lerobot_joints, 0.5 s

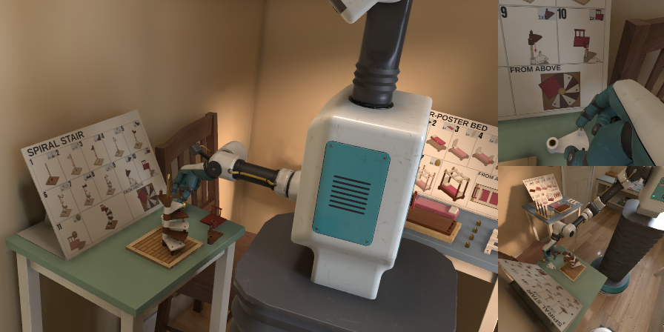R joints 9 35 78 33 -43 44, 522 -476 76, 32 37 -87, 76 -65 0, 14, tips 15 27 124, 15 68 125, 6 44 74, -10 40 66, -22 39 59. Torso joints 422. Base. Camera -84 852 872, 26 -87 -42, -94 -33 10
{"j1.pos": 8.9, "j2.pos": 35.1, "j3.pos": 77.9, "j4.pos": 33.5, "j5.pos": -42.9, "j6.pos": 44.3, "grip.pos": 15, "thumb_x.pos": 15.0, "thumb_y.pos": 26.6, "thumb_z.pos": 123.9, "index_x.pos": 15.2, "index_y.pos": 67.7, "index_z.pos": 125.2, "middle_x.pos": 6.3, "middle_y.pos": 43.6, "middle_z.pos": 74.3, "ring_x.pos": -9.9, "ring_y.pos": 40.4, "ring_z.pos": 65.7, "little_x.pos": -21.6, "little_y.pos": 39.1, "little_z.pos": 59.4, "t1.pos": 422.0, "forward.pos": 0.0, "left.pos": 0.0, "turn_left.pos": 0.0}

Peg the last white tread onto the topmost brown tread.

{"j1.pos": 13.3, "j2.pos": 28.8, "j3.pos": 70.8, "j4.pos": 28.5, "j5.pos": -40.7, "j6.pos": 41.7, "grip.pos": 15, "thumb_x.pos": 15.2, "thumb_y.pos": 26.4, "thumb_z.pos": 123.9, "index_x.pos": 15.0, "index_y.pos": 67.5, "index_z.pos": 125.1, "middle_x.pos": 6.2, "middle_y.pos": 43.1, "middle_z.pos": 74.0, "ring_x.pos": -10.0, "ring_y.pos": 40.6, "ring_z.pos": 65.7, "little_x.pos": -20.9, "little_y.pos": 39.1, "little_z.pos": 58.9, "t1.pos": 422.0, "forward.pos": 0.0, "left.pos": -0.1, "turn_left.pos": 0.0}
